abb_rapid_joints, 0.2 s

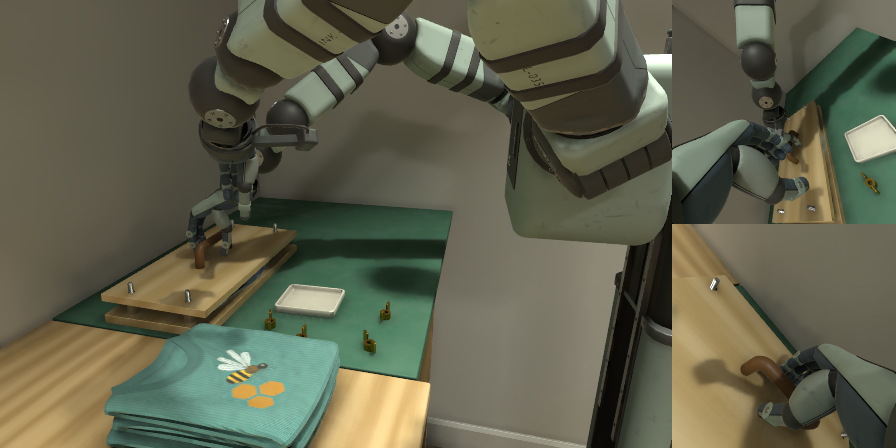R joints 118 -15 28 73 30 -5 9, 625 7 69, 2 2 -100, 100 -3 2, 40, tips 13 13 105, 17 65 105, 3 65 105, -11 66 102. L joints 146 51 29 114 11 -25 -80, 479 158 204, 10 -19 -98, -42 88 -22, 34, tips 12 -16 104, 17 -63 106, 3 -63 105, -11 -64 102. Torso joints 683. Base. Camera 198 735 378, 25 -92 -31, -97 -26 -1
T_ROB_R: MoveAbsJ [118.3,-15.1,27.6,73.2,30.0,-5.1,8.9], vmax, fine, tool0;
T_ROB_R: g_MoveTo 39.7;
T_ROB_R: Set_thumb [12.7,12.9,104.8];
T_ROB_R: Set_index [17.3,65.2,105.5];
T_ROB_R: Set_middle [3.2,65.3,105.4];
T_ROB_R: Set_ring [-11.0,65.5,101.6];
T_ROB_L: MoveAbsJ [146.4,50.8,29.2,114.5,11.1,-25.0,-79.7], vmax, fine, tool0;
T_ROB_L: g_MoveTo 34.4;
T_ROB_L: Set_thumb [12.2,-16.1,104.4];
T_ROB_L: Set_index [17.3,-62.8,105.6];
T_ROB_L: Set_middle [3.3,-63.2,105.4];
T_ROB_L: Set_ring [-10.7,-63.9,102.4];
Set_torso [682.9];
Set_base [0.0,0.0,0.0];

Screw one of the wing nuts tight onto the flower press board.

T_ROB_R: MoveAbsJ [119.6,-14.9,28.0,73.9,30.2,-5.6,9.0], vmax, fine, tool0;
T_ROB_R: g_MoveTo 39.4;
T_ROB_R: Set_thumb [12.5,12.6,104.6];
T_ROB_R: Set_index [17.7,65.3,105.8];
T_ROB_R: Set_middle [3.2,65.0,105.5];
T_ROB_R: Set_ring [-11.0,65.6,101.6];
T_ROB_L: MoveAbsJ [146.5,50.8,29.2,114.5,11.1,-25.0,-79.7], vmax, fine, tool0;
T_ROB_L: g_MoveTo 34.7;
T_ROB_L: Set_thumb [12.3,-15.8,104.4];
T_ROB_L: Set_index [17.2,-62.9,105.6];
T_ROB_L: Set_middle [3.4,-63.7,105.4];
T_ROB_L: Set_ring [-10.6,-64.0,102.3];
Set_base [0.1,0.0,0.0];
